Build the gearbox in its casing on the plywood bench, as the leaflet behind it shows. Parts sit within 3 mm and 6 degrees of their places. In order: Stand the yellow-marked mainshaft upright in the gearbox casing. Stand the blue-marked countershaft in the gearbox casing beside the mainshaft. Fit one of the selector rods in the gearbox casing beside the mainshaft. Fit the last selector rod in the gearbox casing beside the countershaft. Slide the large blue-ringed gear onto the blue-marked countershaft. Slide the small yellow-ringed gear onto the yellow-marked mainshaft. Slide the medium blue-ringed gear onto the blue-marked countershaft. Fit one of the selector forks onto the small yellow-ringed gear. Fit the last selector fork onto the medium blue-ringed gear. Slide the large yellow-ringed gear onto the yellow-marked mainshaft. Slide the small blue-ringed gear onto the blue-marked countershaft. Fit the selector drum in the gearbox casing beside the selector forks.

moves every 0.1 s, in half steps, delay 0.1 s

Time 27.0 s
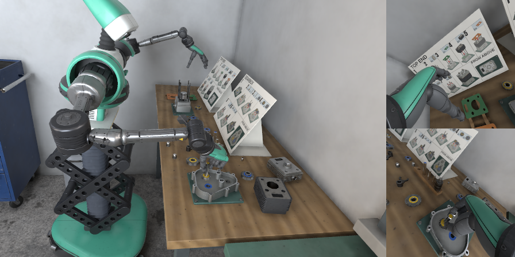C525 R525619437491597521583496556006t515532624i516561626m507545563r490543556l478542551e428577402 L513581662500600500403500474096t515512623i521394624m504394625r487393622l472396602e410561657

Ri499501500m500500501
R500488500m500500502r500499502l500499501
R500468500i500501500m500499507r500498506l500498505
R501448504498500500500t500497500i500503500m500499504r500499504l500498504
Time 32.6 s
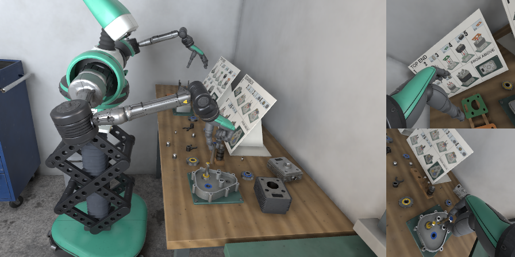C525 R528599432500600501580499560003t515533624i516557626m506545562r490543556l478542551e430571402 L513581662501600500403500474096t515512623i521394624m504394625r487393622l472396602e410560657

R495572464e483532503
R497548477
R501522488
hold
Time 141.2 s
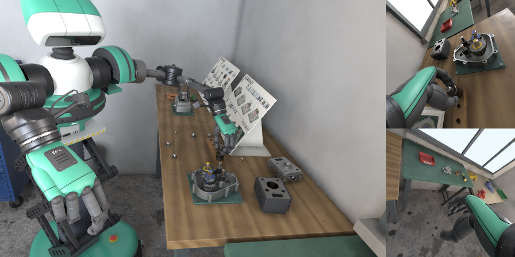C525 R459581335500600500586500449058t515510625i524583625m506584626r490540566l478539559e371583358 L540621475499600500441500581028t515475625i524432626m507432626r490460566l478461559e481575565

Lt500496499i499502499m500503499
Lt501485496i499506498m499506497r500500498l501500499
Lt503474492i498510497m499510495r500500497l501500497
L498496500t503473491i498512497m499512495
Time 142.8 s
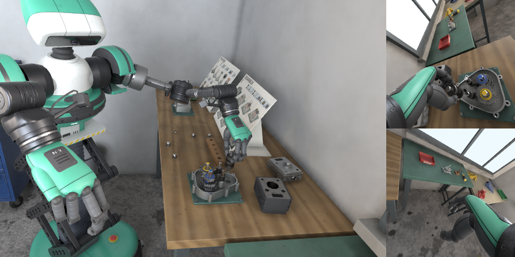C525 R459581335500600500586500449058t515510625i524583625m506584626r490540566l478539559e371583358 L545611436499600501447499585024t515473624i524434625m507434625r490458556l478459551e495585529

L501524488
hold
hold
hold
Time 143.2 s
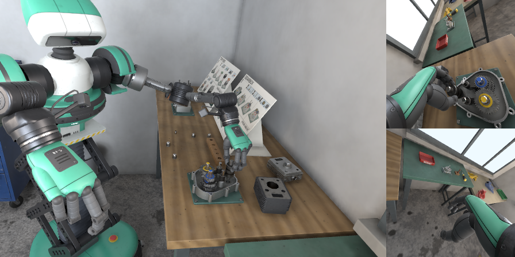C525 R459581335500600500586500449058t515510625i524583625m506584626r490540566l478539559e371583358 L545613436499600500447499585024t514473624i524434625m507434625r490457556l478458551e495586528

hold
hold
L502506502498500500500
L501512504496500499500
L499516504
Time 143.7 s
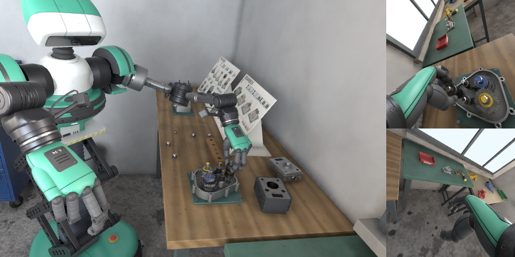C525 R459581335500600500586500449058t515510625i524583625m506584626r490540566l478539559e371583358 L545615436500600499447501585024t514473624i524434625m507434625r490457556l478458551e494586529

L498514502
L500514500
L500516500
L500516500
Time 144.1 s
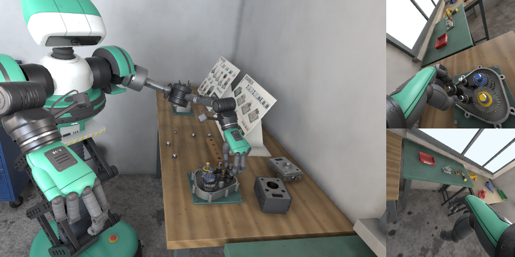C525 R459581335500600500586500449058t515510625i524583625m506584626r490540566l478539559e371583358 L545619436499600499447501585024t514473624i524434625m507434626r490457556l478458551e494588530

L500512500
hold
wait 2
L500500502t502486496i499507498m499507497
Lt500499500i500500501m500501500
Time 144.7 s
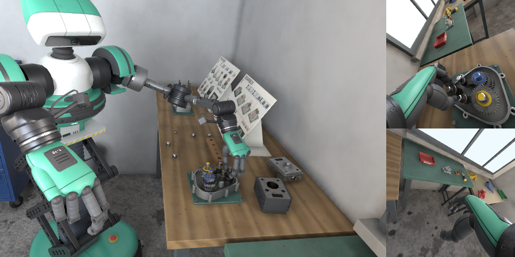C525 R459581335500600500586500449058t515510625i524583625m506584626r490540566l478539559e371583358 L545620436500600498447501585025t514474624i524434625m506434626r490457556l478458551e493588530

Lt500501500i500499500m500499500
Lt500501500i500499500m500498500
L500502500t500501500i500498500m500498500
Lt500502500i500497500m500497500
Lt500503500
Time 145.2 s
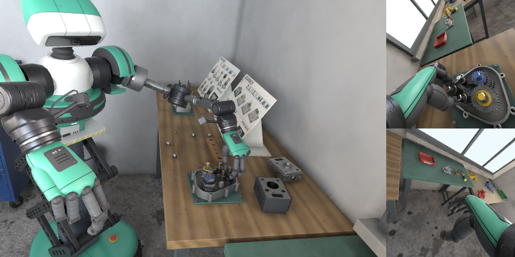C525 R459581335500600500586500449058t515510625i524583625m506584626r490540566l478539559e371583358 L545620436500600498447501585030t514476624i524431626m506431626r490457556l478458551e493588530

hold
Lt500501500r500502504l500501502
Lt501499500r500501503l501502505
L500488500r500502507l500501504
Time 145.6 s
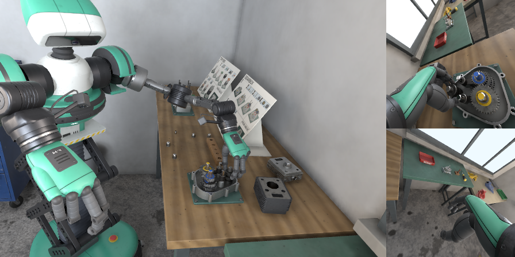C525 R459581335500600500586500449058t515510625i524583625m506584626r490540566l478539559e371583358 L545620436500600499447501585034t514478624i524429626m507429626r490458559l478460553e493588530

L500468500r500500504
L500448502t500505500i500495499m500495499r500500504l500500502
L499434504t500511500i500489499m500489499r500500502
L498428518t500515500i500485500m500485500r500500502l501500502
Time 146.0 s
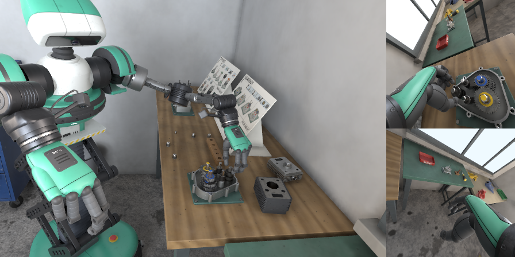C525 R459581335500600500586500449058t515510625i524583625m506584626r490540566l478539559e371583358 L545611436500600498447501585043t515482624i524424625m507424625r490459564l478460557e494586529

L499424543t500513500i500488500m500488500r500500502
L502424568i500493500l500500502
L501426582r500501501
L500432588
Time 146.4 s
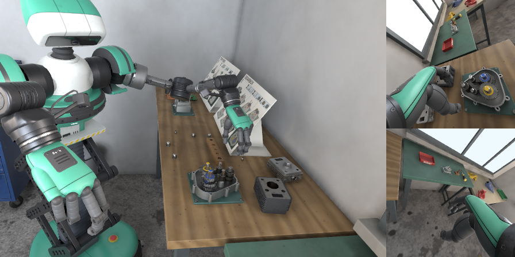C525 R459581335500600500586500449058t515510625i524583625m506584626r490540566l478539559e371583358 L545595449500600498447501585067t515494624i524412625m507412625r490459566l478460559e494580537

L500438586l501501501
L500454576
L500472559e487478542
L500486537
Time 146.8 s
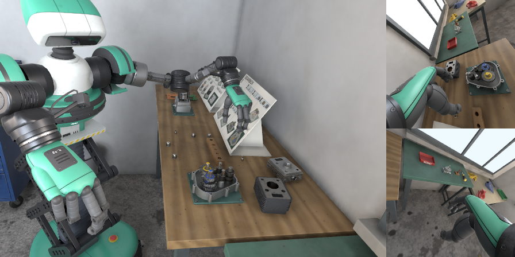C525 R459581335500600500586500449058t515510625i524583625m506584626r490540566l478539559e371583358 L545585465500600498447501585068t515495624i524412625m507412625r490460566l479461560e491575548

hold
L500498502
hold
hold
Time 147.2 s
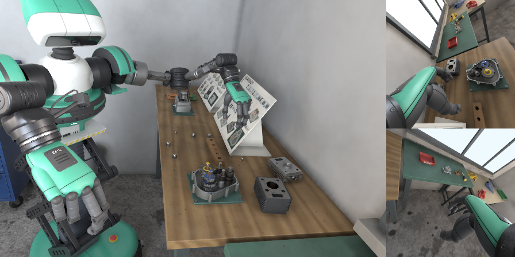C525 R459581335500600500586500449058t515510625i524583625m506584626r490540566l478539559e371583358 L545585466500600499447501585068t515495624i524412625m507412625r490460566l479461560e491574550

hold
hold
hold
hold
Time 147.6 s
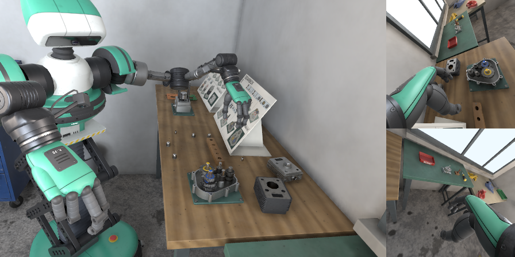C525 R459581335500600500586500449058t515510625i524583625m506584626r490540566l478539559e371583358 L545585466500600499447501585068t515495624i524412625m507412625r490460566l479461560e491574550

hold
hold
hold
hold
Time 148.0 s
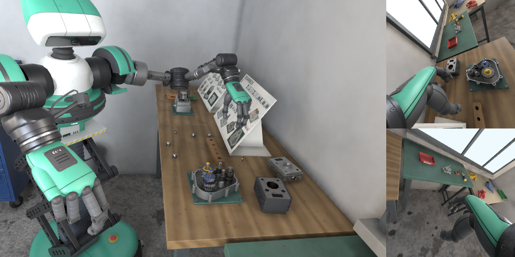C525 R459581335500600500586500449058t515510625i524583625m506584626r490540566l478539559e371583358 L545585466500600499447501585068t515495624i524412625m507412625r490460566l479461560e491574550

done
